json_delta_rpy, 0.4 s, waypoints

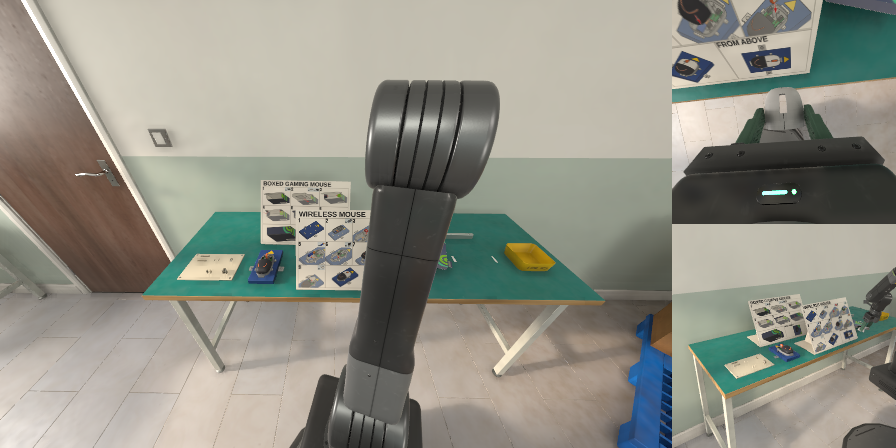R 431 -60 117, 35 7 -93, 21 -98 0, 56. Base. Head 14 34. Camera -84 22 687, 80 20 -57, 25 -97 0

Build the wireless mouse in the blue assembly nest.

{"arm": {"position": {"x": -15.0, "y": 147.3, "z": 0.4}, "rotation": {"roll": 0.4, "pitch": 0.1, "yaw": 0.5}, "grip": 0.43}, "base": {"forward": 0.0, "left": -0.1, "turn_left": 0.0}}
